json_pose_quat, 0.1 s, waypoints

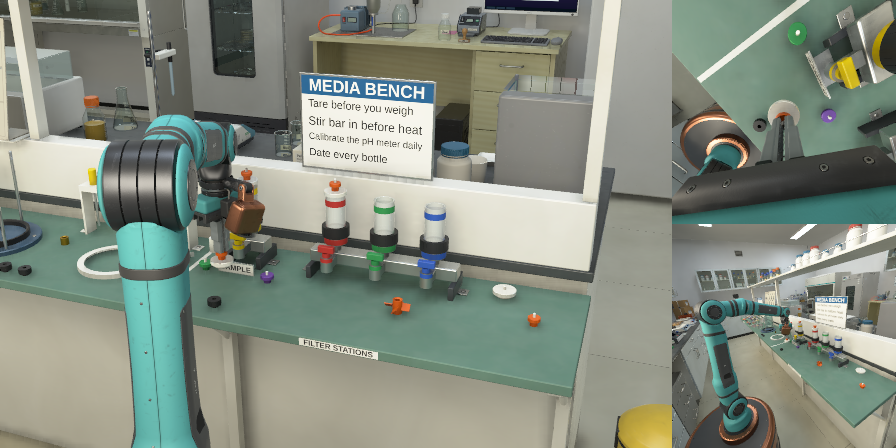R 603 185 104, 0 0 -100, 94 -34 0, 4. Camera -781 -561 796, 87 31 -38, 33 -94 -1
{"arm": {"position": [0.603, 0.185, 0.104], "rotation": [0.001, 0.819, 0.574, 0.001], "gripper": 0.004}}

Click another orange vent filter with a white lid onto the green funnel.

{"arm": {"position": [0.625, 0.138, 0.188], "rotation": [0.001, 0.819, 0.573, 0.000], "gripper": 0.000}}
